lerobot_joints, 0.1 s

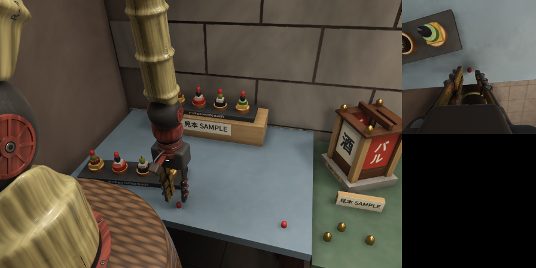R joints -4 28 51 97 5 3 -2, 438 28 56, 0 1 -100, 1 -100 -1, 33. Torso joints 416. Base. Camera -76 -282 685, 75 32 -58, 36 -93 -5
{"j1.pos": -3.8, "j2.pos": 28.2, "j3.pos": 51.1, "j4.pos": 96.8, "j5.pos": 5.0, "j6.pos": 3.5, "j7.pos": -1.9, "grip.pos": 25, "t1.pos": 415.7, "forward.pos": 0.0, "left.pos": 0.0, "turn_left.pos": 0.0}

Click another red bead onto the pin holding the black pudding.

{"j1.pos": -3.7, "j2.pos": 28.9, "j3.pos": 50.9, "j4.pos": 96.8, "j5.pos": 2.8, "j6.pos": 3.0, "j7.pos": 0.2, "grip.pos": 25, "t1.pos": 415.7, "forward.pos": -0.1, "left.pos": -0.1, "turn_left.pos": 0.0}
